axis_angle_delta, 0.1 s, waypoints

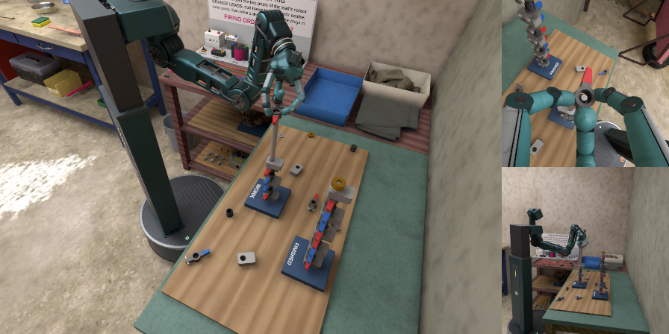R 169 -535 393, -55 -44 -71, -52 85 -12, 27, tips 0 -23 143, 18 10 155, 19 -11 99. Base. Camera -241 -1007 842, 39 56 -73, 83 -56 2

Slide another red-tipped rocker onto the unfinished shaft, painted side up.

position: 0.0 0.0 -1.1; rotation: 0.64 -0.73 0.22 2.5; gripper: 1.3; thumb: 0.0 0.3 -0.1; index: -0.5 -0.3 -0.2; middle: 0.0 0.0 0.0
base: 0.0 0.0 0.0
